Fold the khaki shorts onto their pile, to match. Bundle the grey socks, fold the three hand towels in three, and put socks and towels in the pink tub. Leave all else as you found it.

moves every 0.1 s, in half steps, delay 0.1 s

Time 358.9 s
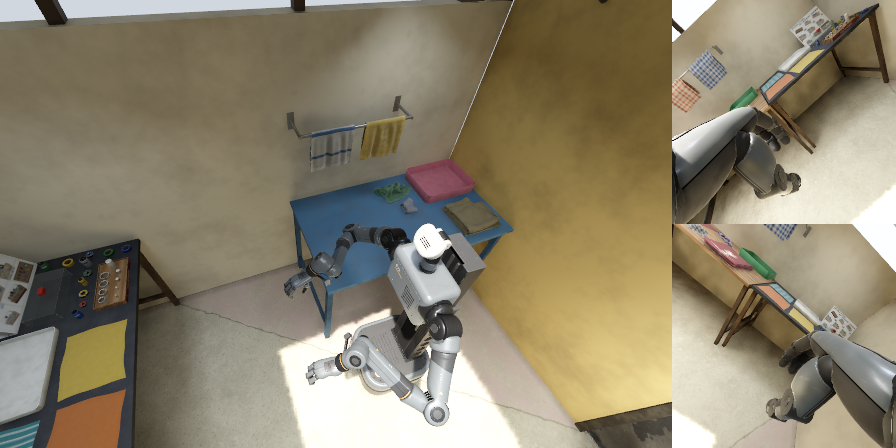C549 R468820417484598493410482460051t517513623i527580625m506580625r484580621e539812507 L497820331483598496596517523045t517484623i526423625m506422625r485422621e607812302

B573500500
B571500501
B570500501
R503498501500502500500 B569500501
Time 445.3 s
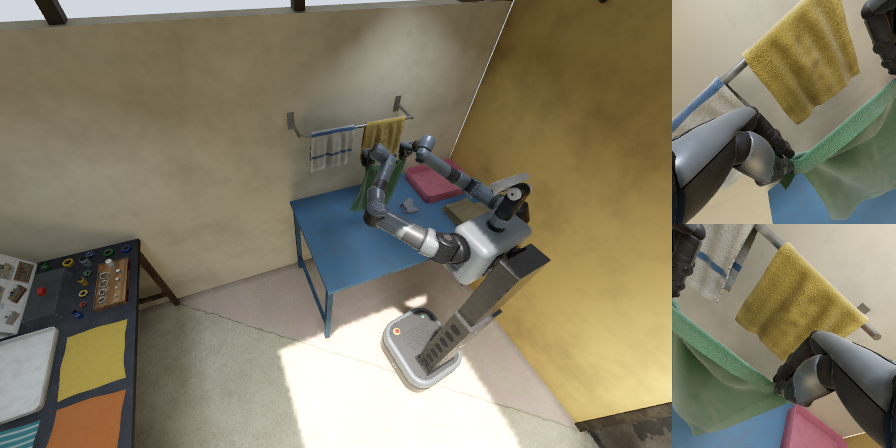C549 R606750596493598516458482589000t515538624i524549625m506550626r487547621e694753541 L558750579496599516526517405000t515464623i524448625m506449625r487453621e553720459

hold
hold
hold
R499504506500498500500 L499508503
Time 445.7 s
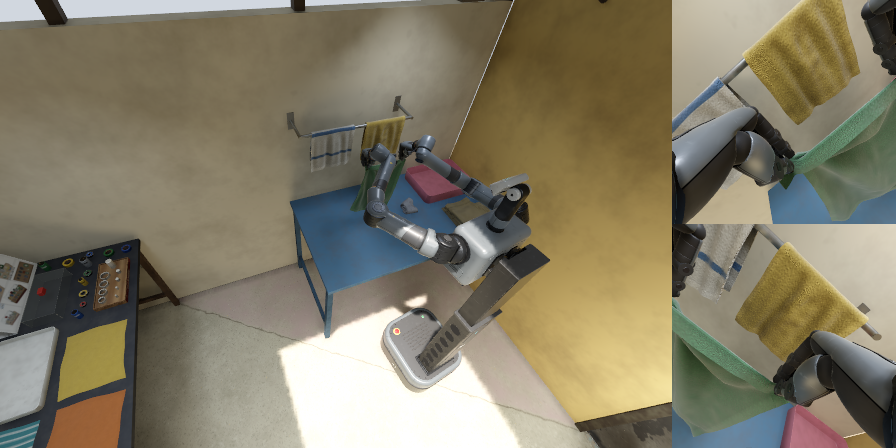C549 R606750596493598516458482589000t515538624i524549625m506550626r487547621e694753541 L558750579496599516526517405000t515464623i524448625m506449625r487453621e554721459

R496508512 L497516507500498500500
R491512520500496500500 L496526512500496500500
R489516527500494500500 L494532516500494500500
R490518528500492500500 L493534519500494500500
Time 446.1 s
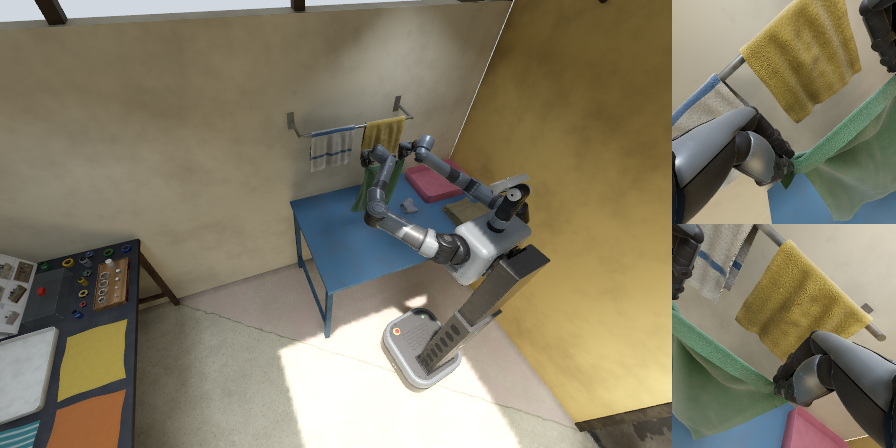C549 R605751599493598516457482588000t515538624i524549625m506550626r487547621e694753541 L558753580496599516528517405000t515464623i524448625m506449625r487453621e554722460

R490516528500492500500 L495532518500494500500
R490516528501494502500 L494532516501494502500
R489516527501494502500 L494532516501494502500
R490516525500494500500 L494532516500494500500
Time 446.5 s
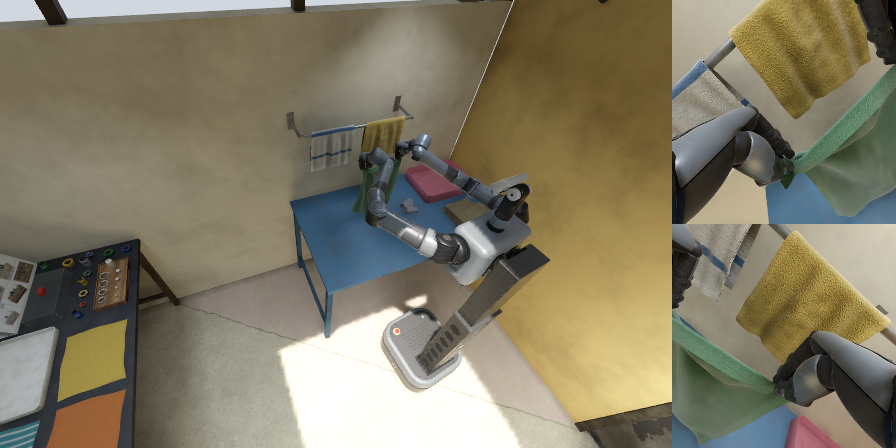C549 R602755605492598515452482586000t515538624i524549625m506550626r487547621e692752541 L556760584495599516532517407000t515464623i524448625m506449625r487453621e556726464

R489516527500494500500 L495534518500494500500
R490516528501494502500 L493534519501494502500
R491516527499494503500 L494532516501494502500
R493512522500494500500 L496524512500494500500
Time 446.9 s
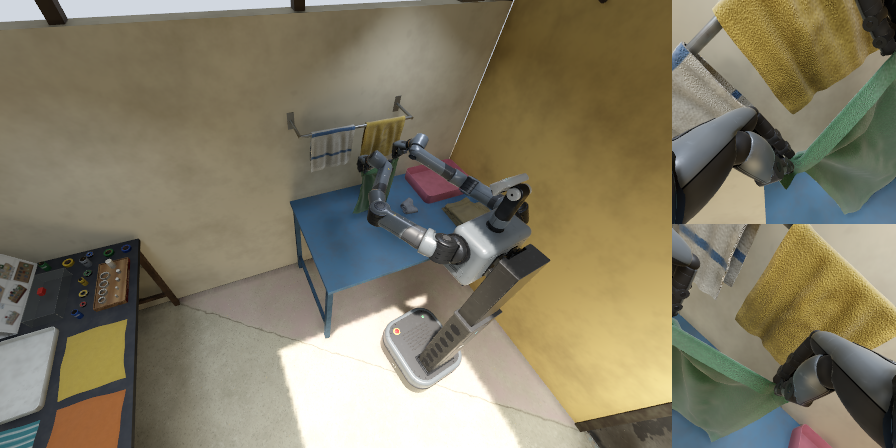C549 R600759611491598515448483584000t515538624i524549625m506550626r487547621e689750541 L555768588494599516536517408000t515464623i524448625m506449625r487453621e559729468

R495506515500496500500 L495518508
R497502507
L499502498
hold
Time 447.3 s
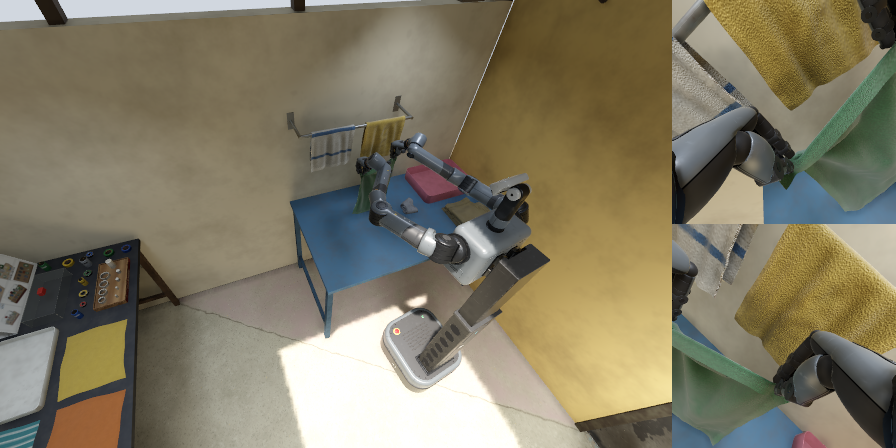C549 R598761615490599514445483582000t515538624i524549625m506550626r487547621e687748540 L554772591493599515539517409000t515464623i524448625m506449625r487453621e561732470

hold
hold
hold
hold
